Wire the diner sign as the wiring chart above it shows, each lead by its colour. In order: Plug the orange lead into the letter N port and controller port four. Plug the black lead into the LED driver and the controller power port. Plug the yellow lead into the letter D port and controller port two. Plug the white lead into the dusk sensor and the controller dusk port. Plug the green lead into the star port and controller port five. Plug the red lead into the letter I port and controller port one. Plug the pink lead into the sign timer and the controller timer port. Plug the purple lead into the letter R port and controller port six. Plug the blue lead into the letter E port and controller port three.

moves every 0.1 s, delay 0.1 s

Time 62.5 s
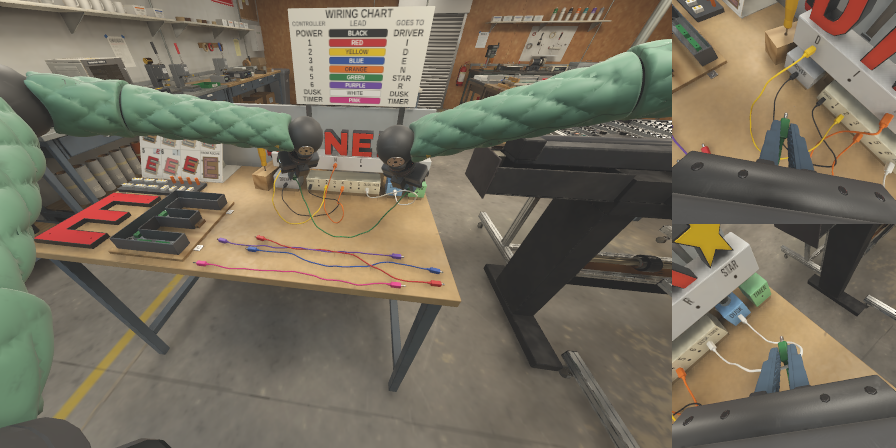C539 R559586406540577550579499439012e638498316 L470585425474577558591501540012e370515348 E508538

R520491528501481500500 L561493529501521500500
R519492528501481501500 L559496528501520499500
R518493528500482501500 L557499528500520499500
R517494530500483500500e513513495 L555506527500519499500e538512521
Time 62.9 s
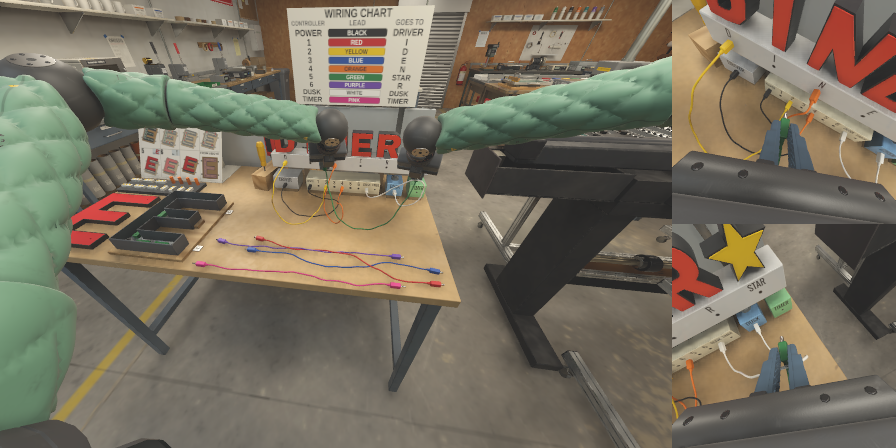C539 R567584418524577559593500463012e648502309 L496584438492577563599501512012e384516356 E508538

R515496531501483500500e508513498 L550514526501518499500e537515521
R510501530501487500500e503514505 L536528521501514499500
R505505528501491500500e497516512 L523541516500511499500
R501508525500494500500e492514516 L510546511500507499500
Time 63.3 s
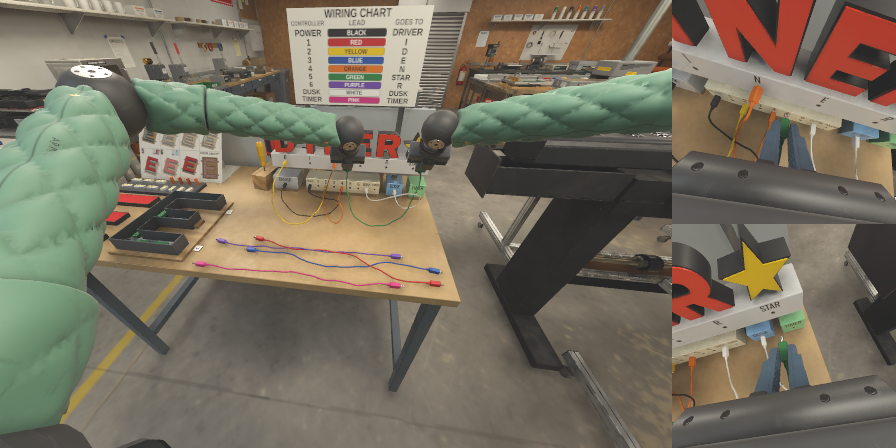C539 R571584431512577563598500482012e650506309 L512595447506577564600500490012e395523363 E508538

R499510521500496500500e490512516 L503545508501504500500
R499510516 L500539504
R500511513 L500533501500501500500
R501509510 L499524501
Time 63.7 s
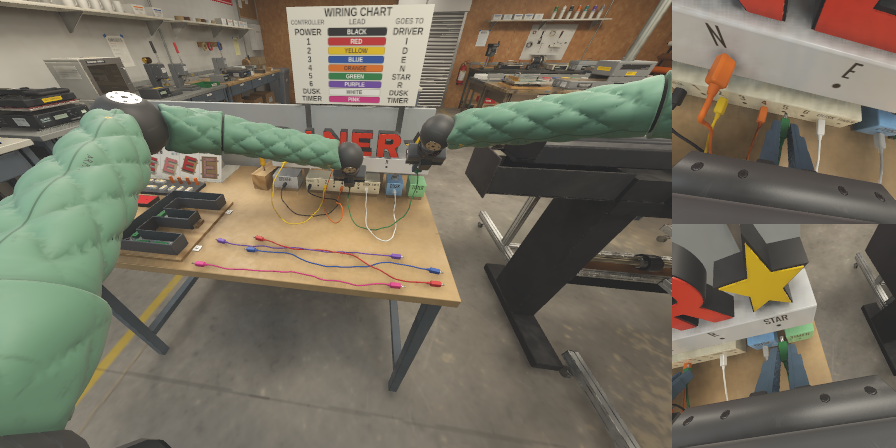C539 R572589439510577563599500485012e648509313 L514612449508577564599501486012e398532365 E508538

R500506506 L499516500
R500502503 L499506499
R499500500500499500500 L499501499
hold
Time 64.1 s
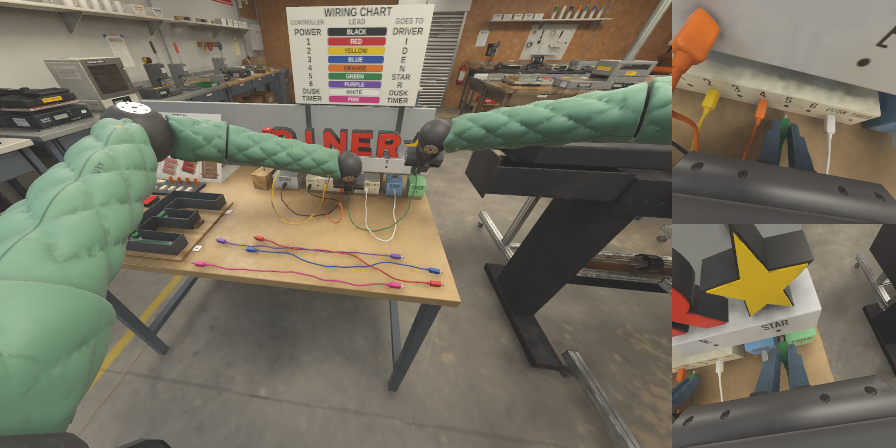C539 R572592441509577563599500486012e647511314 L514617449509577564599501486012e398534366 E508538

hold
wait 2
L498499499
R498498499
R497498499
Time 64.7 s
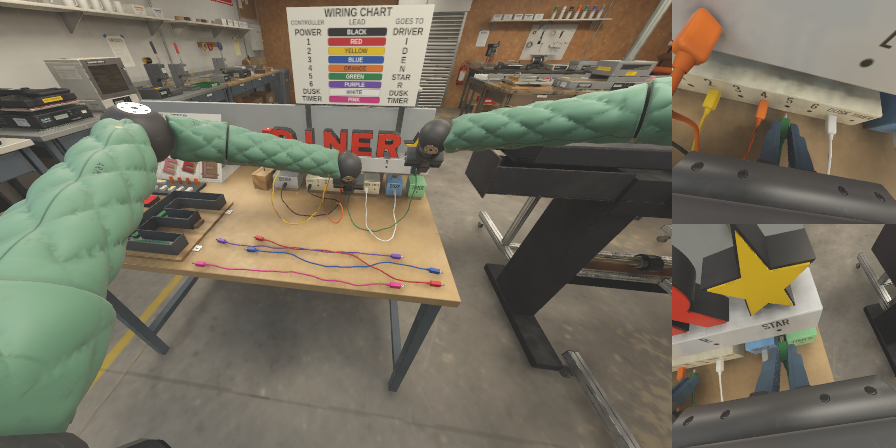C539 R572592441509577563599500486012e647511314 L513617449508577564599501486012e398535366 E508538

L498498499
hold
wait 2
R500498499
R501498501 L500498501
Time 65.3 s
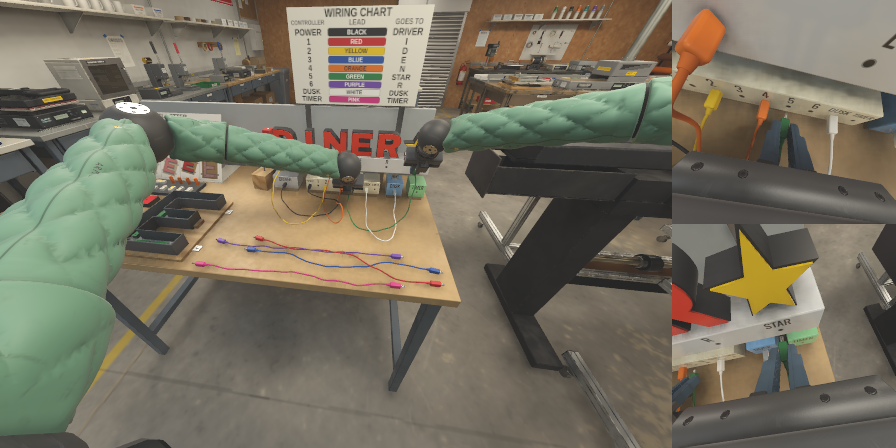C539 R572592441509577563599500486012e647511314 L513617450508577564599501486012e398535366 E508538

R501498503 L501498503
R500499504 L501498504
R500498504 L500499504
R500498504501500500500 L500498504
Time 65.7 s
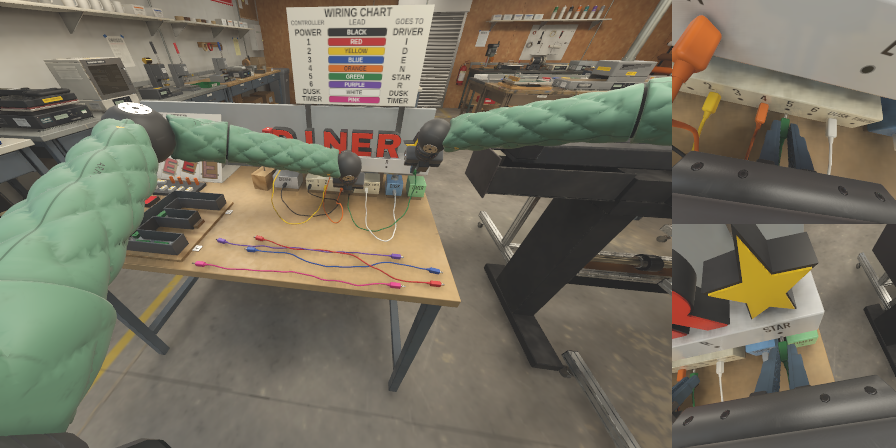C539 R572592443509577563599500486012e646511315 L514617451508577564599501486012e399535366 E508538

R500498504 L500498504
R501498505 L500498504
R501498506 L500499506
R501498506 L500499506
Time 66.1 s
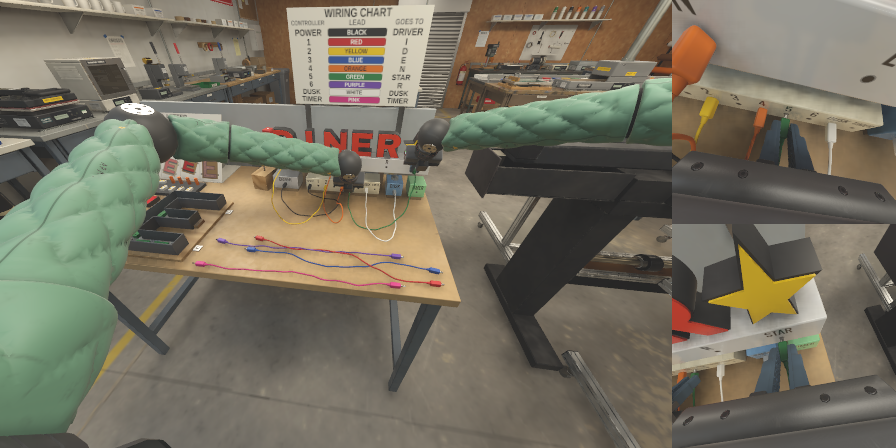C539 R572592445509577563599500486012e646512317 L514617453508577563599501486012e400535367 E508538

R501498507 L500499507
R501499509 L500499509501500499500
R501499509 L500499509
hold
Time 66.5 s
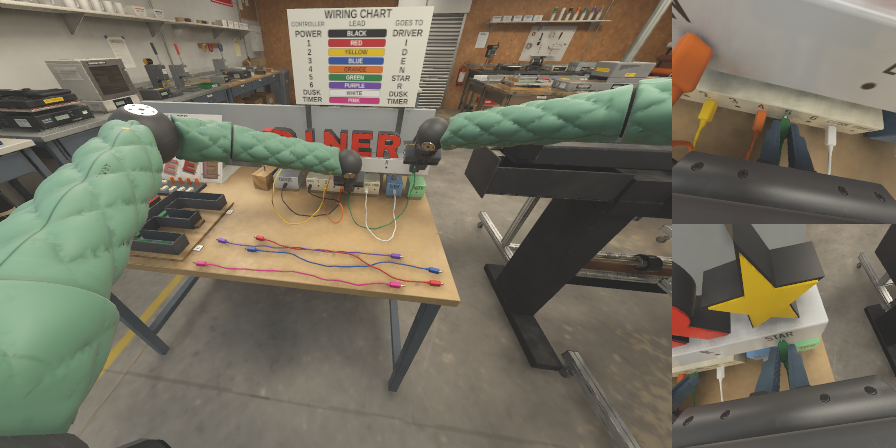C539 R572592447509577563599500486012e645512318 L514617455509577563599500486012e401536368 E508538

hold
R500498501 L500499502
R500498498502500500510 L499499499501500500510
R500498498501500500509 L499498498501500500509
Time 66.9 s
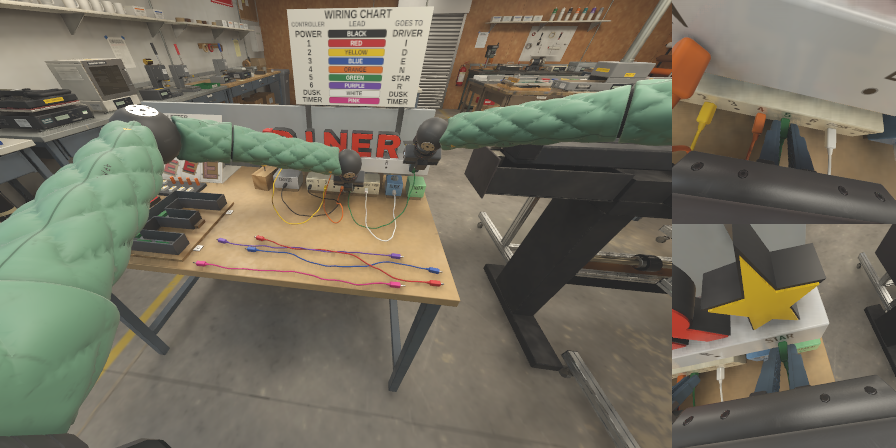C539 R573592447509577563599500486012e645512318 L514617455509577563599500486012e400536368 E508538

hold
hold
R499496496 L499495497
R499493494 L498490492
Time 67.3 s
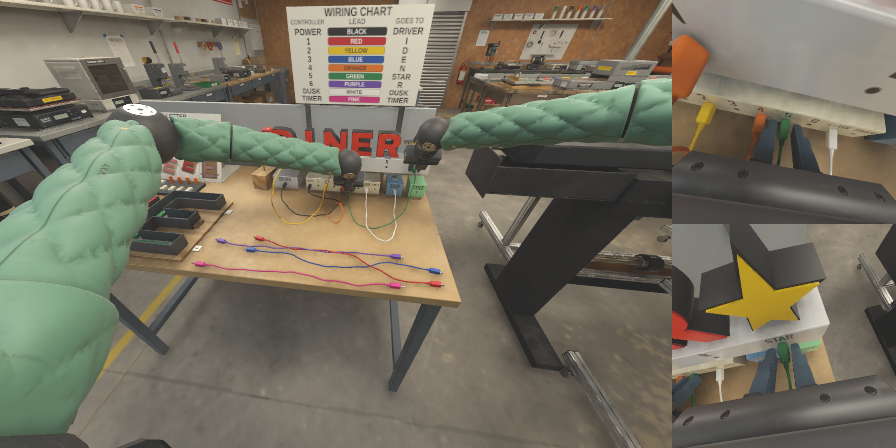C539 R572592446509577563599500486021e645512316 L514617454509577563599500486021e400535366 E508538

R498490492 L498482485
R497485487 L496470475
R497481481500501500500e500492496 L493462468500499500500e489481493
R497480469500506500500 L484458461500495500500e483477489
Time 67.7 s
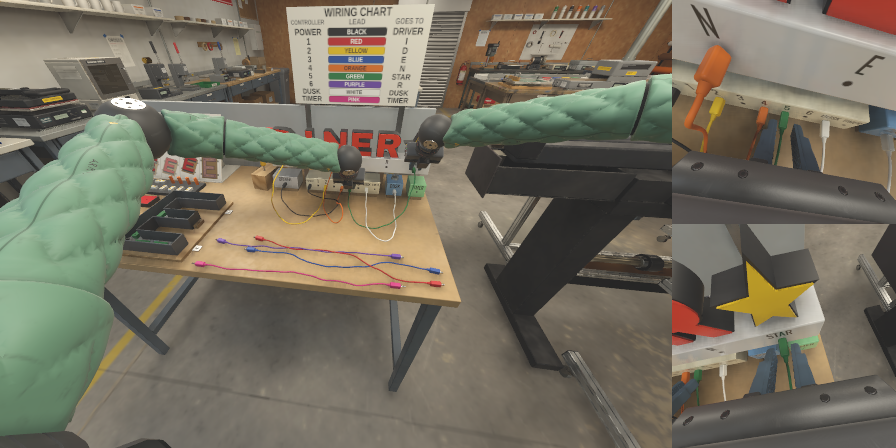C539 R572587442509577564599500486021e647508312 L513608447509577564599500486021e394528363 E508538

R496484458500512500500 L474461457500490500500e479479487
R496494448500519500500 L462471459500484500500e478485487
R495502441500524500500 L453482463499479500500
R496509439499527499500 L450493467499476500500
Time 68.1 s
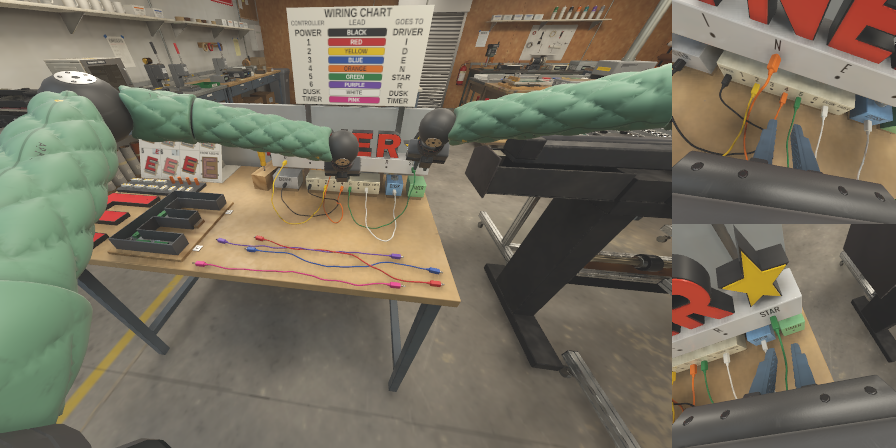C539 R571583424521576561594501466021e649502308 L501594430498576565600500503021e383520357 E508538

R497511440499528499500e487494509 L450498469499475500500
R497512442499528500500e485495511 L452502470499476501500
R497512442499528500500e486498513 L453504470500476501500
R498513441499528500500e486501514 L453505470500475501500
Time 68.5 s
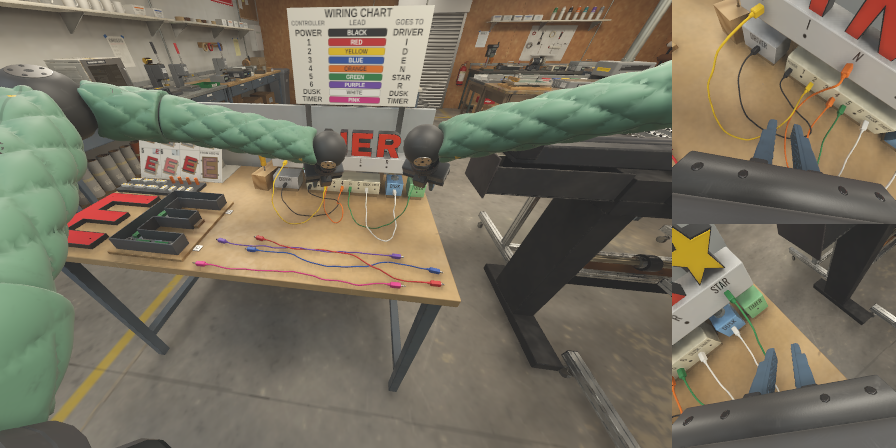C539 R570588399543577548573501432021e645499310 L481593418477577560593500537021e374519352 E508538

R497514441500528499500e486503515 L454506470500475501500
R498515442500528499500e487506515 L454508470499475501500
R497516443499529500500e488509516 L454509470499475500500
R496518443499529500500e490512516 L455511470500476500500
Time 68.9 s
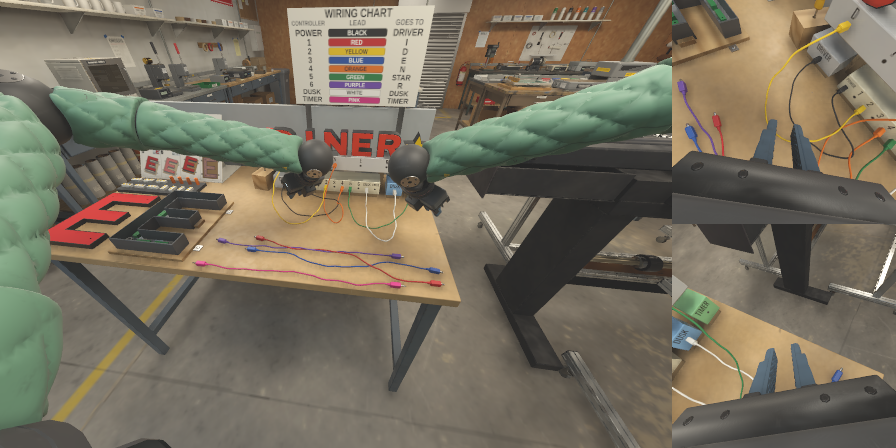C539 R569594375559576527541501409021e642499314 L461597406457577548574500567021e366522347 E508538

R496522442499528500500e492515516 L456515470500476501500
R497526447499526500500e494519515 L460521472499477501500
R498530453499524500500e495523516 L465526475499479501500
R498533465499519500500 L473530481500484500500
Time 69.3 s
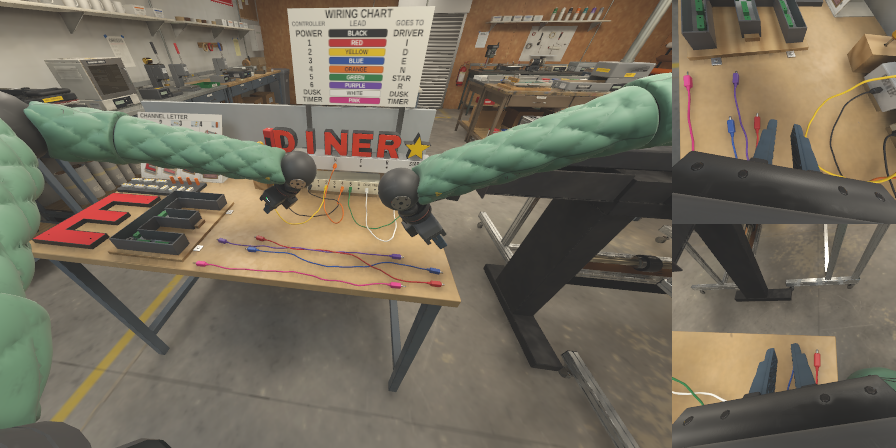C539 R567604352564576503504501400021e640505319 L444604394444577531548500588021e357528343 E508538

R499531478500513500500 L484528488500489500500
R500524487500508500500 L491523492500493501500
R500515492500504501500 L496514495500496501500
R500507495 L499505497
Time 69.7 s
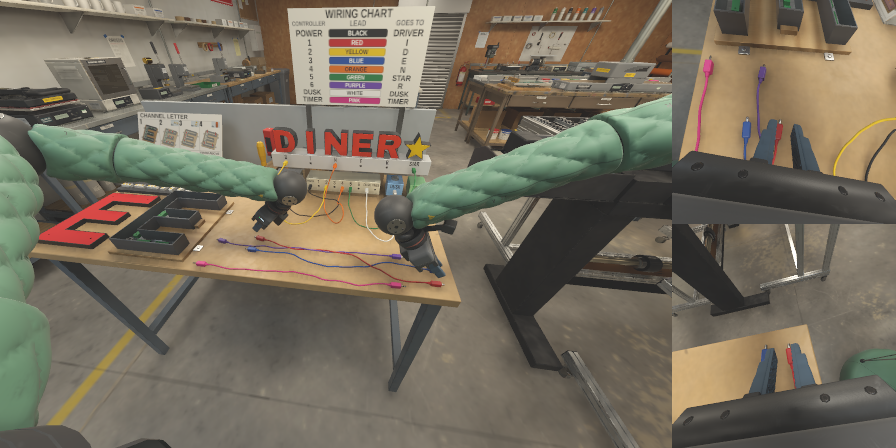C539 R567616344564576492487501401021e639513323 L437616389439576522535500594021e355534342 E508538

R501501497500501500500 L500500498
hold
hold
hold
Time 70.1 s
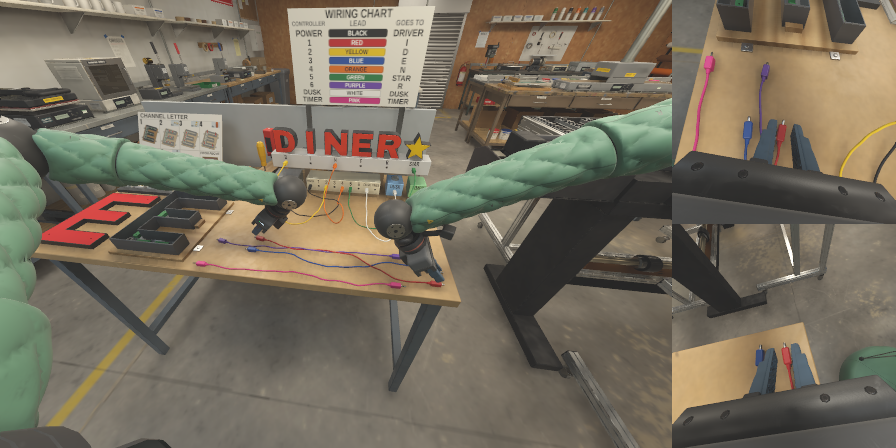C539 R567617343564576491485500401021e639514324 L436617389439576522534500594021e355534343 E508538

L501498499
R502499499 L502497499
R502499499 L503497499
hold
R501499499
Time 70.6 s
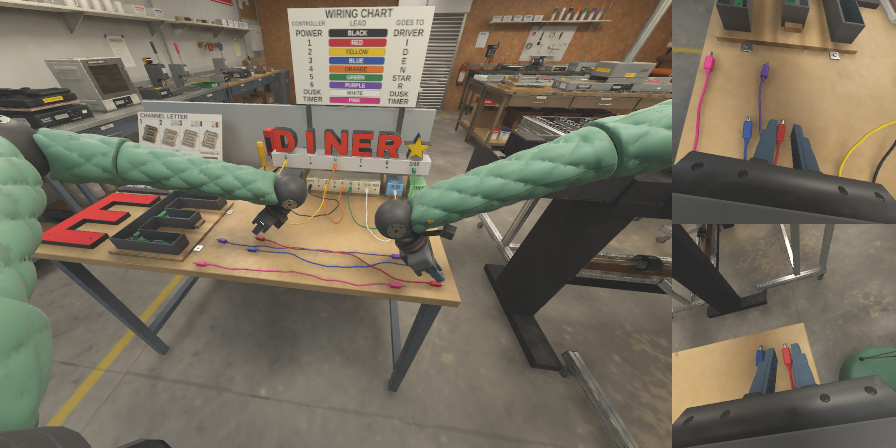C539 R567617343564576491485500401021e639514323 L437617389439576522534500594021e356534343 E508538

hold
hold
R501505499 L500505498
R500511499500501500500 L500511498e505504505
R500515499 L500514499500499500500
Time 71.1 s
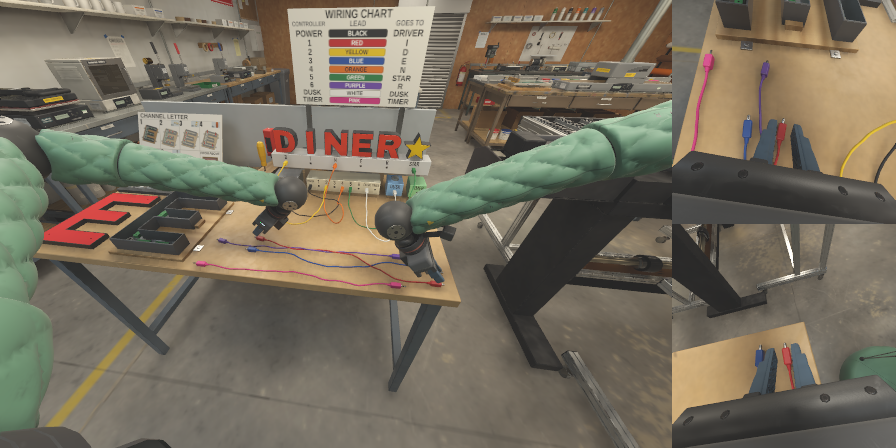C539 R567619343564576490485500401021e639515324 L437619389439576522534500594021e356535344 E508538

R501514499 L501513499
R501511499e496508506 L501512498
R500507499e496505505 L501508498
R500503498
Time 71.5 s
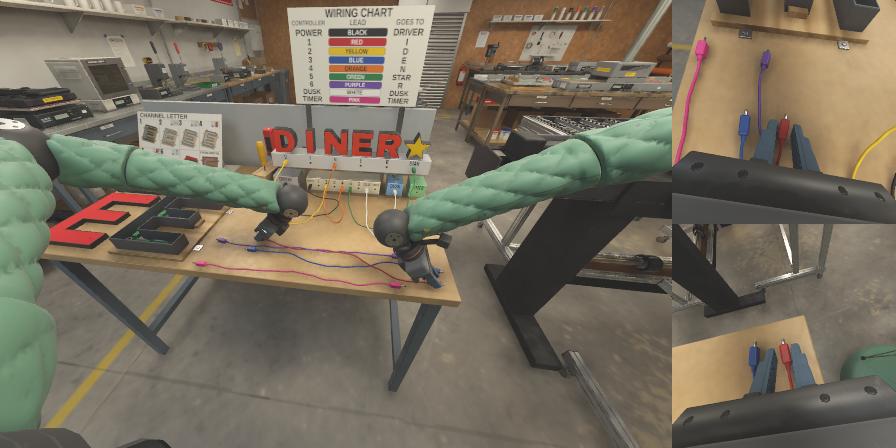C539 R567625343564576490484500401021e638518326 L437625389439576521533500594021e357537344 E508538

L501499499
hold
R501499499500500501479 L501499499500500500479
hold
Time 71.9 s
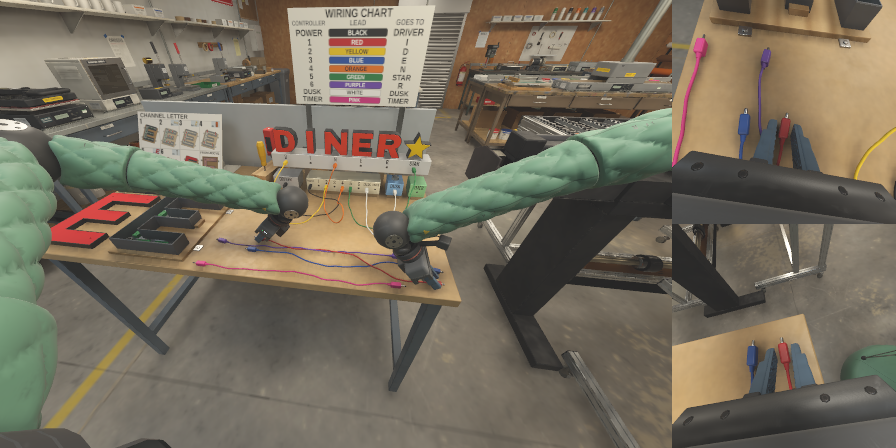C539 R567625343564577490484500401020e638518326 L437625389439577521533500594021e357537345 E508538

R500499499
hold
hold
hold
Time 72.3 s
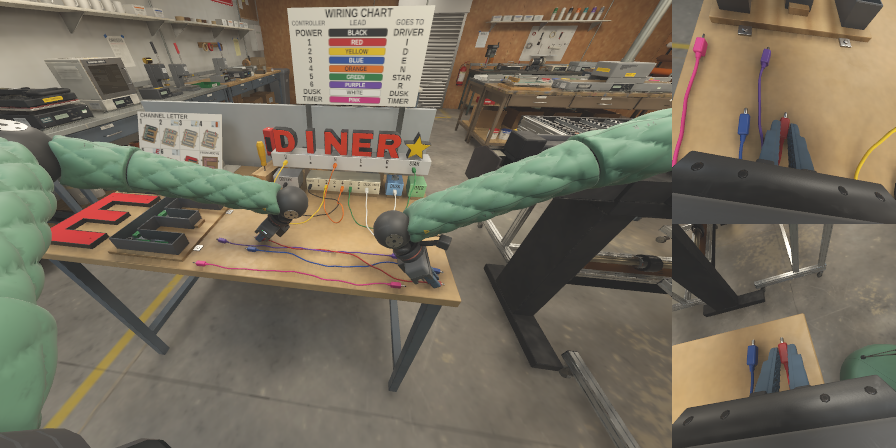C539 R567625343563577490484500401012e638518326 L437625389439577521533500594012e357537345 E508538

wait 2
R500489499 L502487499
R497477501 L503476500500501500500
R489465511501495500500 L506465504502504499500
R481460521502490500500e481478504 L509460509503508498500
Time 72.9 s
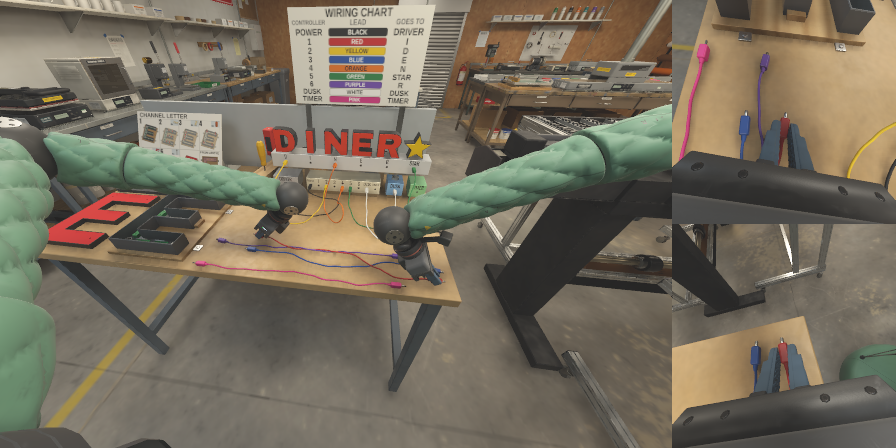C539 R566619344563577491485500401012e637513324 L437619389440577522535500594012e356534343 E508538

R473457533503485500500e474474507 L511456515504513498500
R468461540503483500500e472478509 L511461518505515497500
R464465546504481501500e470483511 L510465522506517496500
R462470549504479501500e471487512 L508470525506518495500
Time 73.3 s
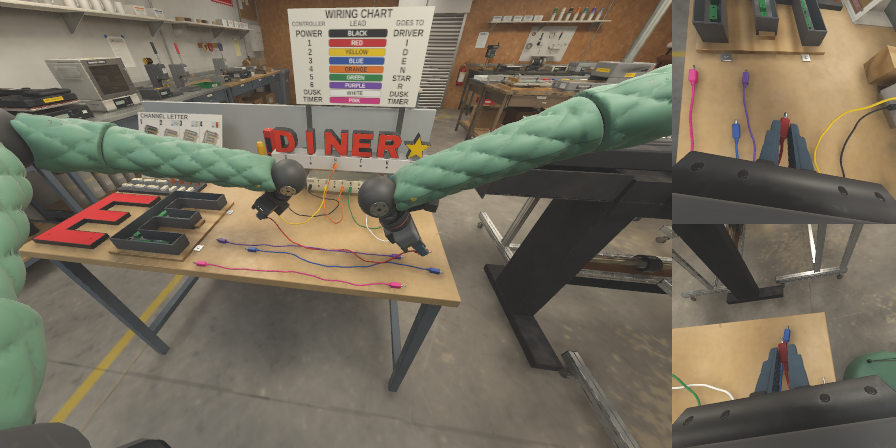C539 R553602360563577508508504400012e626502327 L442602397449577538552492585012e353526339 E508538

R461475551504478502500e473492512 L505475526505518495500
R459479553505477503500e474497512 L503479527504519494500
R458481555505477503500e475500513 L501482528504520493500
R457483555504477503500e477503513 L499484528505520492500
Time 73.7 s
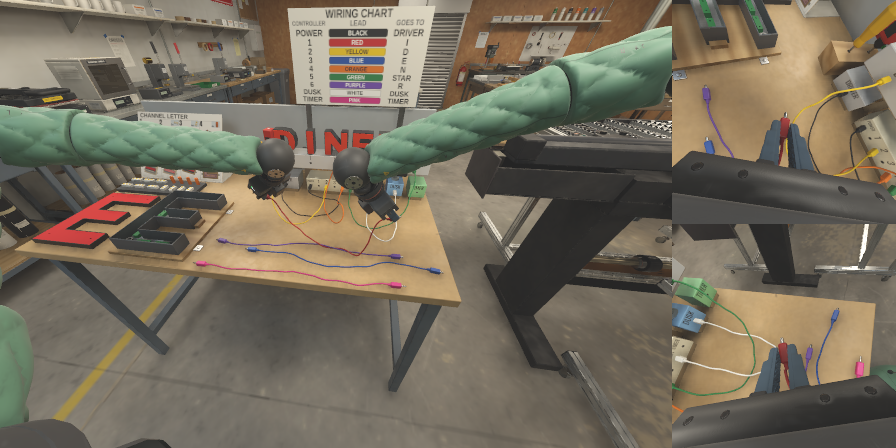C539 R536592382555577531538510408012e615498331 L444593408468578554572483567012e345526331 E508538

R457485555504477504500e479506513 L498486528505519492500
R457487555504477504500e480510514 L497488528504519492500
R458488554504477504500e481512514 L498489528504519492500
R457489555504477504500e480515515 L498489529504520492500
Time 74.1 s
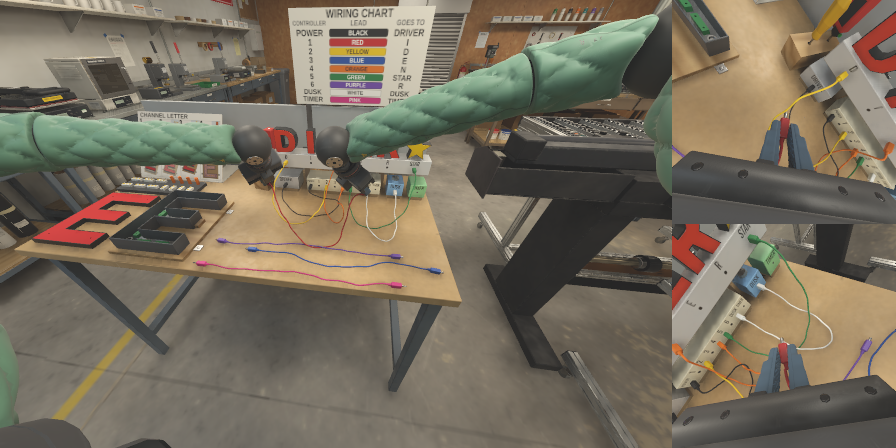C539 R517586406538578550566516426012e607500336 L443588421494576564585470544012e337530322 E508538

R458491553505477504500e481518515 L498491527503519492500
R457493553504477505500e480522517 L499491527503519492500
R459497552504478504500 L503492527503518493500
R460501552504478504500 L506493529504518493500
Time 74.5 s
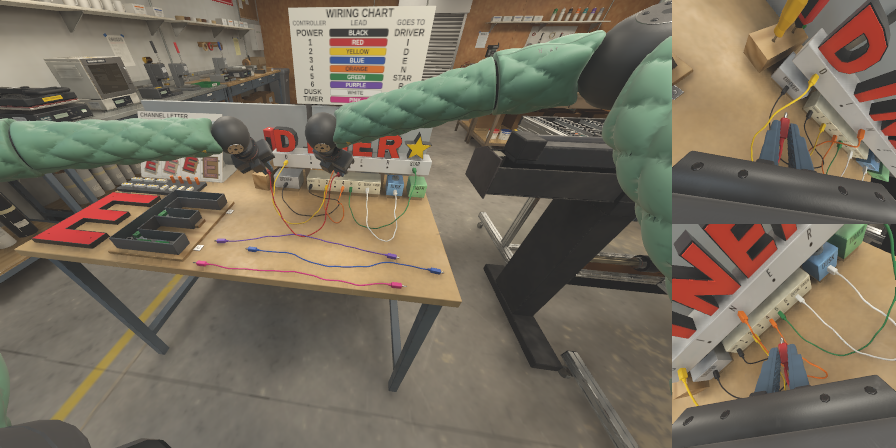C539 R499583429515576563585523452012e599506342 L442584433520573566590459517012e333534318 E508538

R463510548504479504500 L512496529503518493500
R468519542503481504500 L519498528503516494500e515503520
R478533531502485503500 L530502525502512496500e523499528
R490544519502491502500 L539506520501507498500
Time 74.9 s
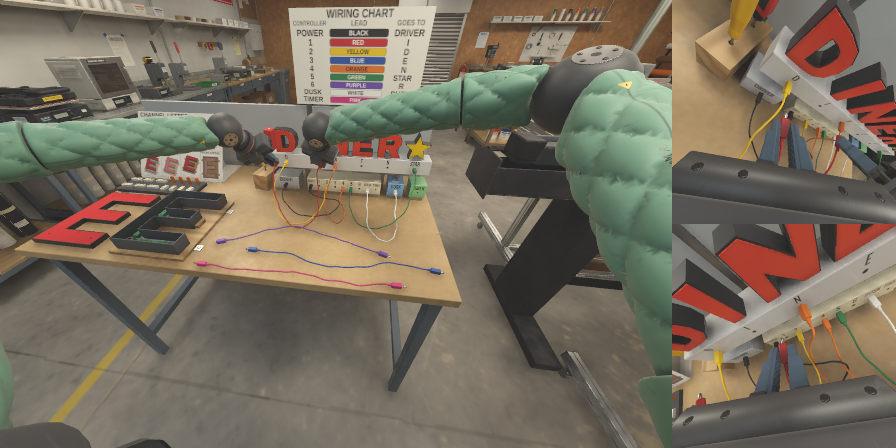C539 R484589449493574567594528479012e593519348 L449584446542567561587451494012e338534324 E508538

R497548510502495501500 L542509516500504499500
R500545506501497500500e488532510 L540510513
R500536502500498500500 L534511510501501500500
R500528500 L530510507501501500500
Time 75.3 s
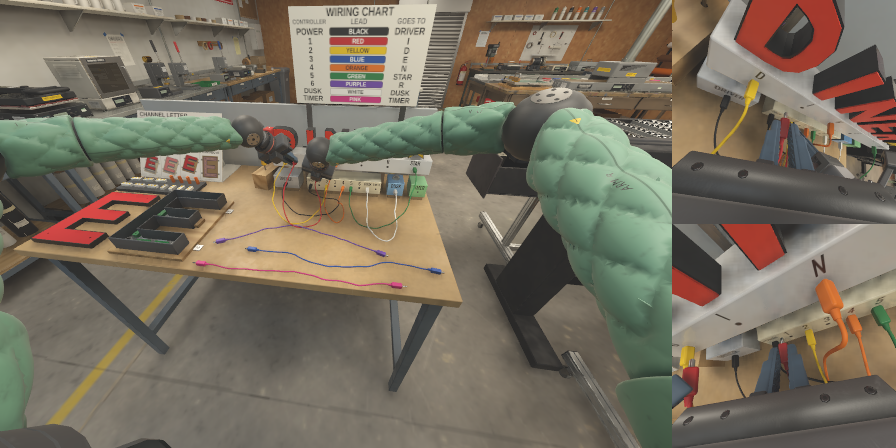C539 R481609453487573567595529486012e590529350 L465588453546567558586450489012e349534335 E508538

R501519500 L522508504
R501511500 L516504502
R501505498 L509501500
R501501498 L504500499
